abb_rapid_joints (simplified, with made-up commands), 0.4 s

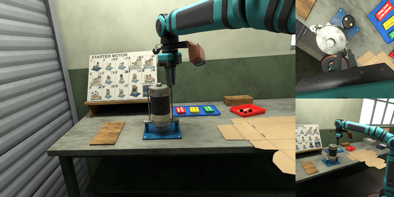R joints 1 4 85 0 91 150, 702 -7 237, 0 0 -100, 49 -87 0, 19. Camera 61 352 385, 90 -35 -28, -38 -92 -8
MoveAbsJ [0.6,4.5,84.6,-0.1,90.9,150.1], v10, fine, tool0;
g_MoveTo 18.8;

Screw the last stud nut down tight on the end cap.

MoveAbsJ [0.6,4.7,81.6,-0.1,93.7,149.2], v60, fine, tool0;
